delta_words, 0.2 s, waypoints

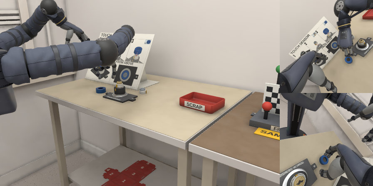R -166 270 1132, 0 100 0, -98 0 20, 47, tips 15 16 124, 24 78 125, 6 78 125, -10 40 66, -22 39 60. L -308 147 1199, 0 100 0, -82 0 -57, 96, tips 15 12 123, 21 -106 124, 4 -106 125, -13 -107 122, -28 -104 102. Base. Camera 1209, -1 30 95, 100 3 0

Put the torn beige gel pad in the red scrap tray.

R right 33 up 10 near 31 tipaway 0 close 7t500502500i500498500m500498500r499500500l501500500 L right 1 B500500500
